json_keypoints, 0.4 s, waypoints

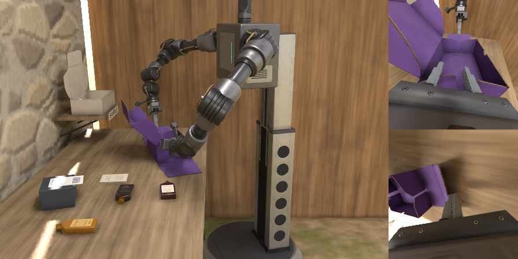R 438 -296 63, -3 42 -91, 7 -90 -42, 0. L 426 65 76, 13 -96 -24, -98 -8 -20, 46. Base. Camera 654 1681 617, -20 -94 -28, -98 22 -2
{"right": {"points": [441.8, -347.0, 171.5, 437.2, -287.2, 67.1, 438.7, -305.3, 58.6]}, "left": {"points": [411.0, 180.1, 104.6, 394.1, 62.0, 69.0, 458.9, 67.4, 82.4]}, "base": [0.0, 0.0, 0.000]}

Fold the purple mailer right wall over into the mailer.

{"right": {"points": [441.8, -332.5, 164.1, 433.4, -225.4, 97.4, 438.4, -286.4, 46.5]}, "left": {"points": [410.3, 182.1, 97.7, 392.6, 64.3, 61.0, 458.1, 69.6, 73.6]}}
